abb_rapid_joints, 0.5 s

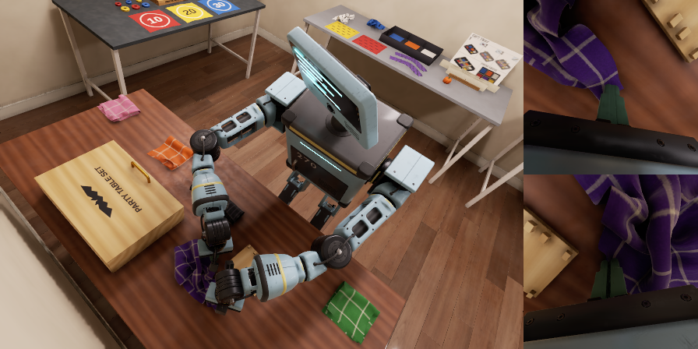R joints 102 18 -90 77 77 -82 5, 554 -82 13, -1 0 -100, 82 -57 -1, 2. L joints 100 -2 -73 35 66 -85 -119, 649 58 23, 0 -1 -100, -44 90 -1, 0. Torso joints 404. Base. Camera 871 170 1005, -57 -29 -76, -63 75 19
T_ROB_R: MoveAbsJ [101.6,18.4,-90.1,77.2,77.3,-82.3,4.5], vmax, fine, tool0;
T_ROB_R: g_MoveTo 2.2;
T_ROB_L: MoveAbsJ [99.7,-1.9,-73.1,34.8,66.4,-85.3,-119.0], vmax, fine, tool0;
T_ROB_L: g_MoveTo 0.0;
Set_torso [404.2];
Set_base [0.0,0.0,0.0];

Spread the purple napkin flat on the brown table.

T_ROB_R: MoveAbsJ [101.3,18.3,-90.3,76.8,77.1,-82.1,4.4], vmax, fine, tool0;
T_ROB_R: g_MoveTo 4.2;
T_ROB_L: MoveAbsJ [99.1,-0.4,-73.1,36.9,66.2,-85.5,-118.5], vmax, fine, tool0;
Set_base [-0.2,0.0,0.0];
